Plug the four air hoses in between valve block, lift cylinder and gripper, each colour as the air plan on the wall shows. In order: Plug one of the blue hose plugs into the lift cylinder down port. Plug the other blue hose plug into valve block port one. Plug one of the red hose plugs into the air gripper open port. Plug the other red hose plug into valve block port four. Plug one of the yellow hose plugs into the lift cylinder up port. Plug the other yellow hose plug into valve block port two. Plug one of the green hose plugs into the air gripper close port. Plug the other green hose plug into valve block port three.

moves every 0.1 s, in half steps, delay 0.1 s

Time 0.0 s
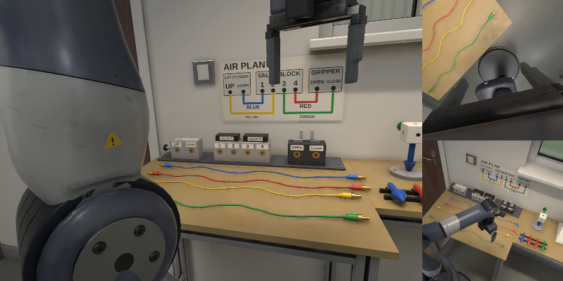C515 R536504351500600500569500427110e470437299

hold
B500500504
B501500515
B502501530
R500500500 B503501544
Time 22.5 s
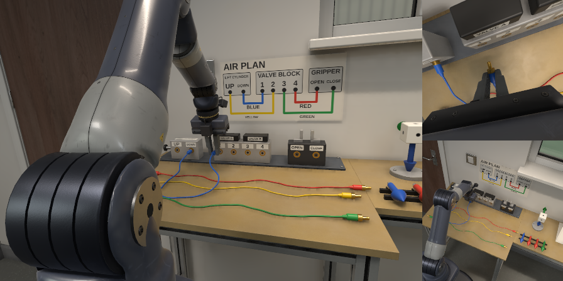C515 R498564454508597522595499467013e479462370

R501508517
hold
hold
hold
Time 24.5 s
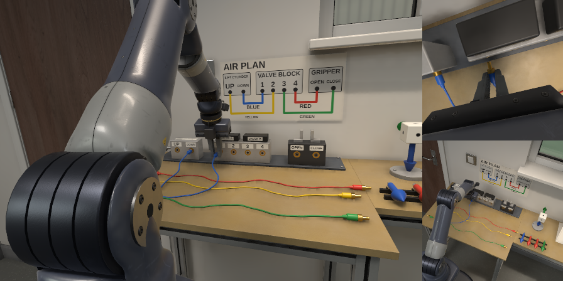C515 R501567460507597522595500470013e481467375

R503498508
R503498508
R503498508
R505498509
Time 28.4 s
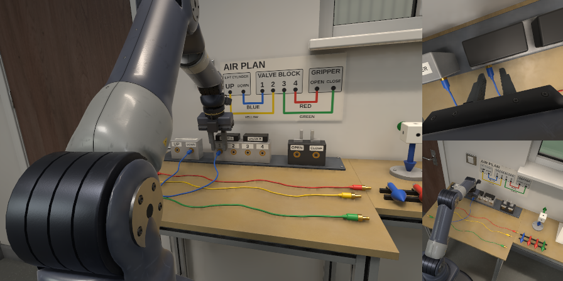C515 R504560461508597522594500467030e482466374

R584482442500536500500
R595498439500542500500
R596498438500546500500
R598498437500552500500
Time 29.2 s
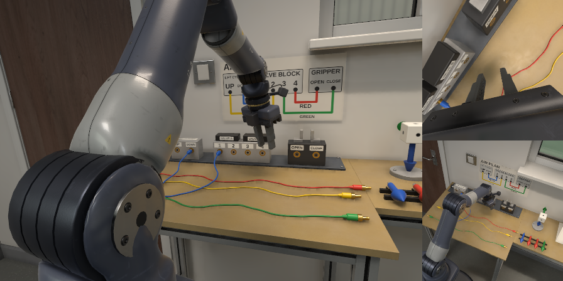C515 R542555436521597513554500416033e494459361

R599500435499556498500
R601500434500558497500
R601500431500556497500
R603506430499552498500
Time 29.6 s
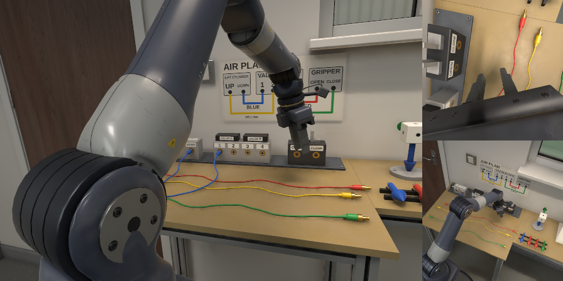C515 R564555421525597503512500401033e504461358

R598518434500546500500
R583534443499538498500
R566546451499530498500
R544540468500516497500
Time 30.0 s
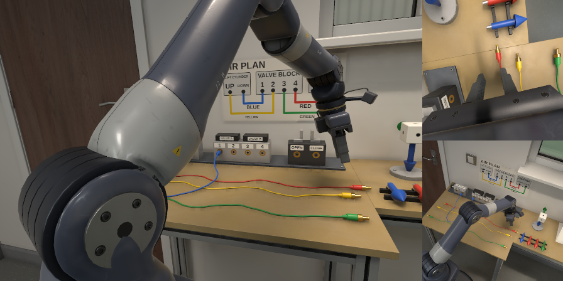C515 R585559407524597494476500403033e515467357

R525528480502508499500
R509514493
hold
R499498498
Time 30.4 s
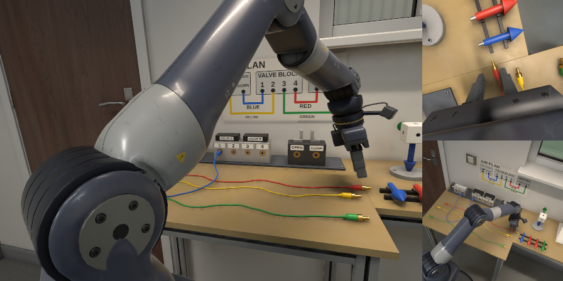C515 R591566402524597492468500405033e520471357

hold
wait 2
R497498500
hold
hold
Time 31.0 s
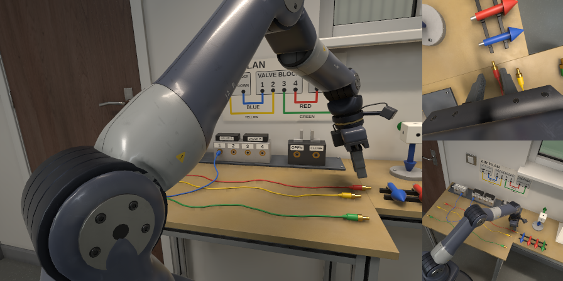C515 R591566402524597492468500405033e520471356

hold
R498506497
R496516495
R495530494
R495538494
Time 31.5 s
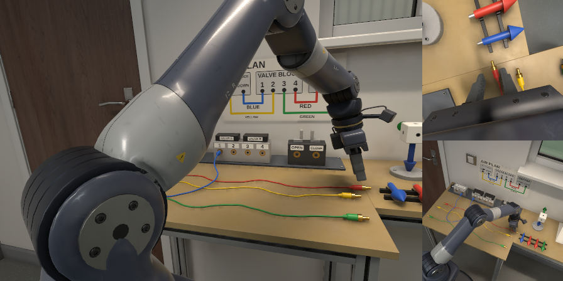C515 R591569402524597492468500405033e520471357

R496534495
R499522498
R499512498
R499508498
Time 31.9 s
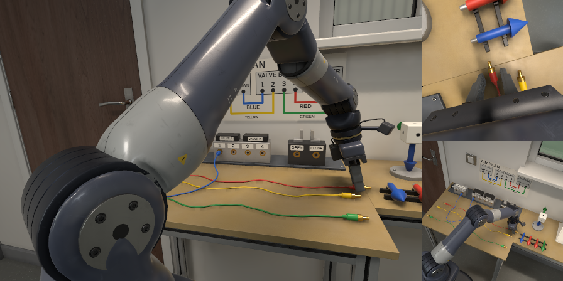C515 R590575401524597492468500405033e522474358

hold
hold
R499498498500500500467
hold
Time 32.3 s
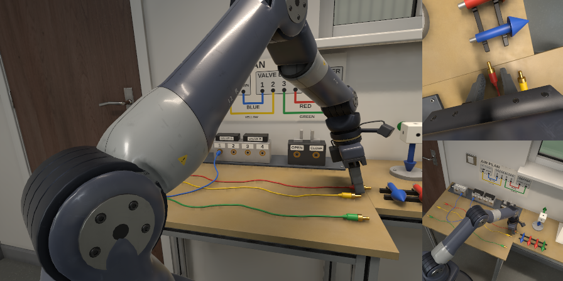C515 R590576401524597492468500405032e522474358

hold
hold
hold
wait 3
R497484502
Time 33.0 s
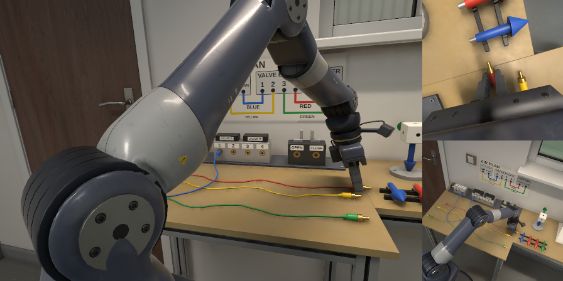C515 R590576401524597492468500405013e522474358

R494470505500498500500
R487454513500484500500
R482444519500468500500
R472444527500454500500
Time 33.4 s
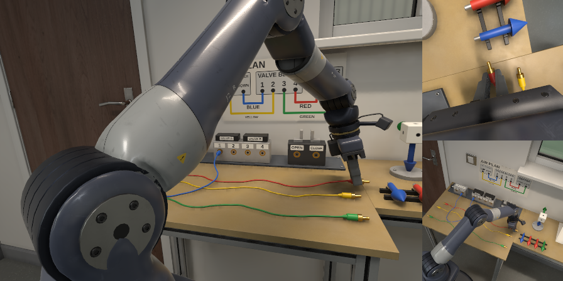C515 R589571403525597493473500404013e520472357

R465456530500448500500
R460468534500446500500
R459482535500446503500
R457490536500444503500
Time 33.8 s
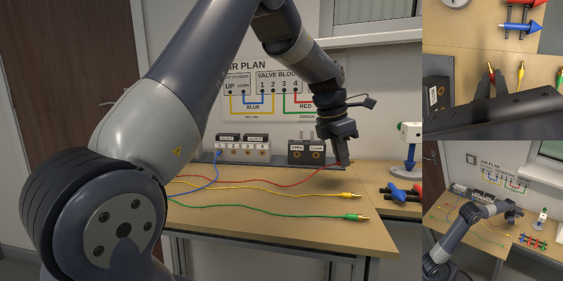C515 R582561409526597502510500401013e514465355

R457494533500444500500
R457494533500446500500
R457496533500446503500
R456496534501446502500
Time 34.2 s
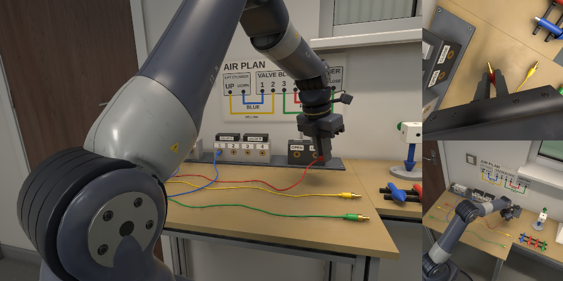C515 R573560417521597512550499414013e510462356

R455500537500444500500
R458506540500444500500
R459516545498446501500
R468524547500452500500
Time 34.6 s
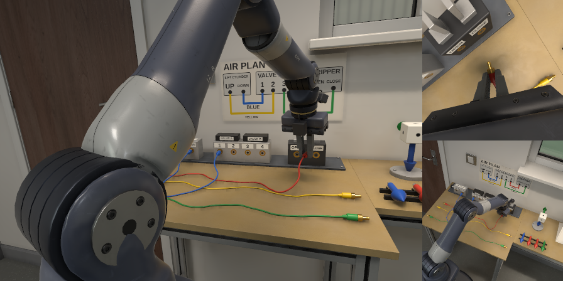C515 R564560426514597519581500442013e508463358

R477532548500460500500
R488524540500476500500
R498512527
R501504514
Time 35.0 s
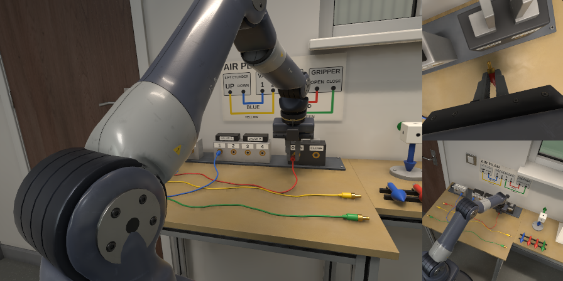C515 R559566436508597521595500468013e509469364

hold
R502498499
hold
hold
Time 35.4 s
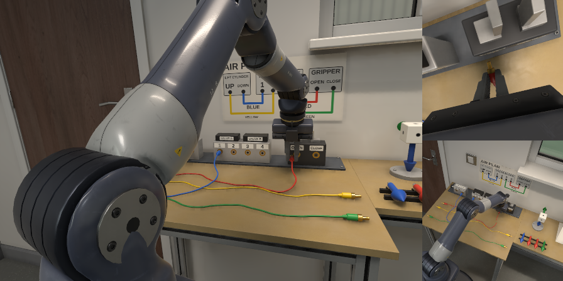C515 R559567438508597522595500468013e509470366

hold
hold
hold
hold
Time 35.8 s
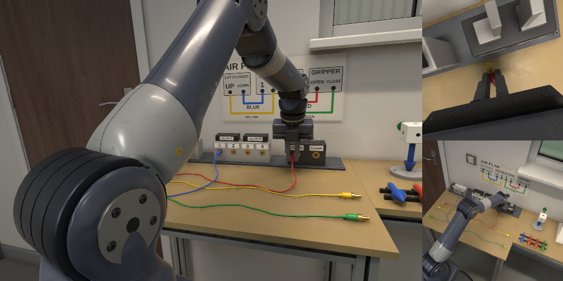C515 R559567438508597522595500468013e509470366

hold
hold
hold
hold
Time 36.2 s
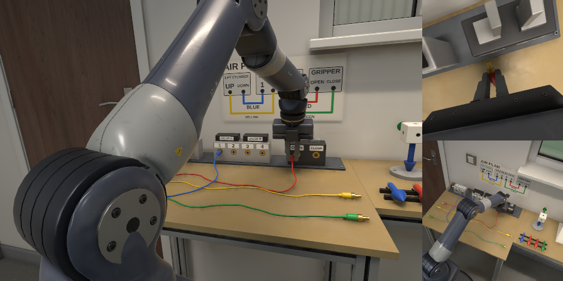C515 R559567438508597522595500468013e509470366

hold
R499498498
hold
hold
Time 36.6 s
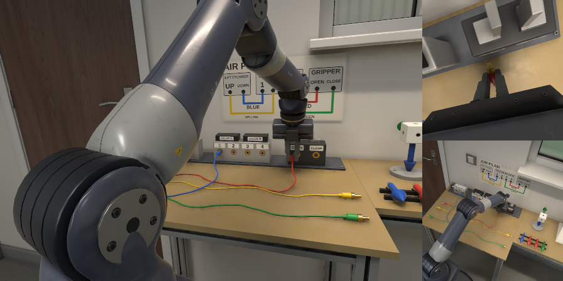C515 R559567438508597522595500468013e509470366

hold
hold
R503498498500498500500
R509498498
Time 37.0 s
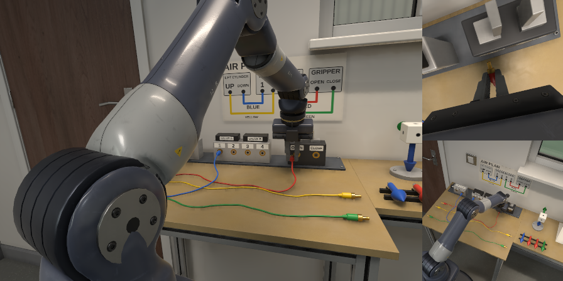C515 R559567438508597522595500468013e509470366

R510498500
R509498498
R509498498
R508498501
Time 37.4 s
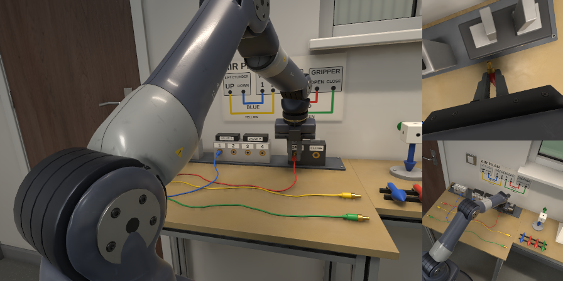C515 R561567438507597522595500469013e510471366

R508498504
R506498505
R503498508
R502498509
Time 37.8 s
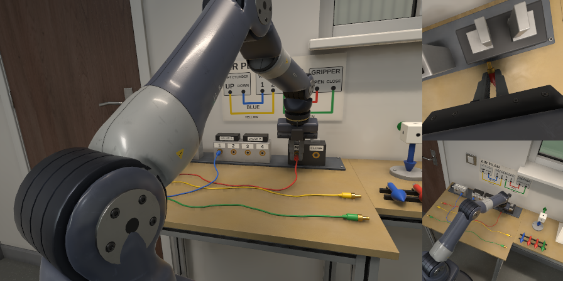C515 R563567440507597522595500469013e511473366

R503498508
R503498508
R502498509
R501498512
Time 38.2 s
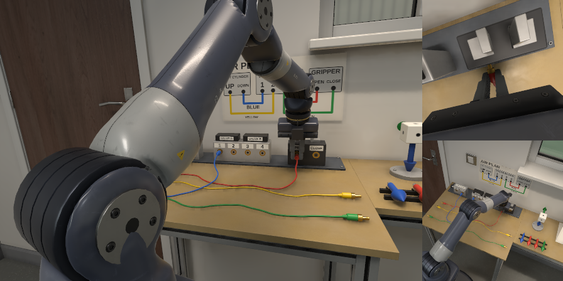C515 R564567441507597521595500469013e512475368

R503498513
R503498513
R503498513
R504498518
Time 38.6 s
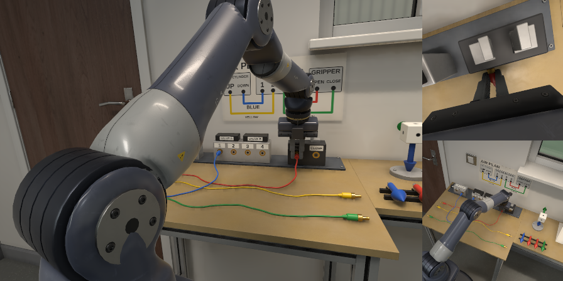C515 R564567443507598521595500469013e512476369

R505498519
R504498522
R503498513
R500498510504498499500
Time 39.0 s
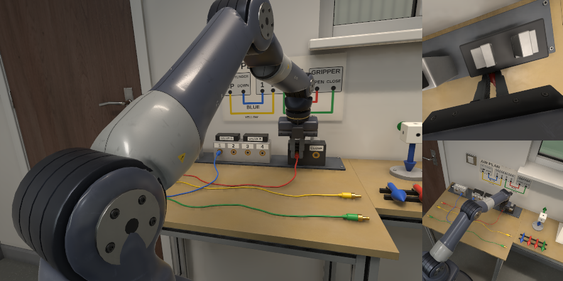C515 R565567444507598520595500469013e513478370

R499498506
R498498501
R496498498
R496498495
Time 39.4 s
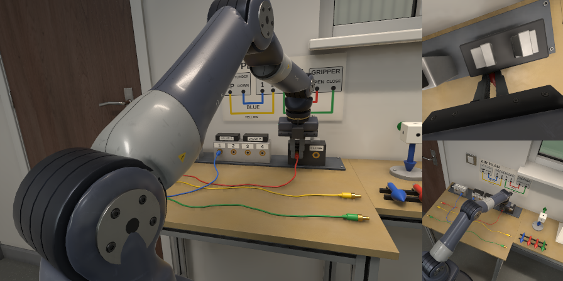C515 R565567444507598521595500469013e513477369

hold
hold
hold
hold
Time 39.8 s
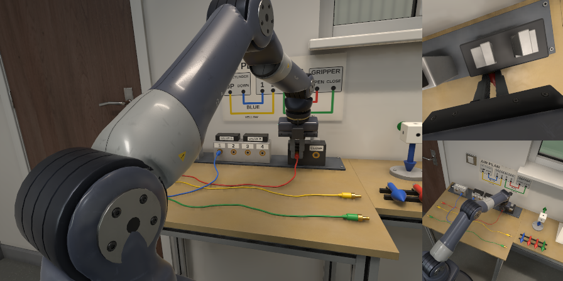C515 R565567444507597522595500469013e512477369

hold
hold
hold
hold
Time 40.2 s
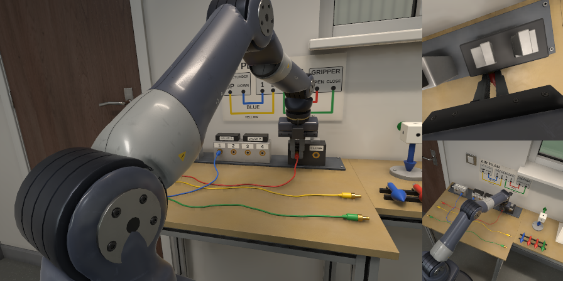C515 R565567444507597522595500469013e512477369

R499498498500500500500
hold
hold
hold
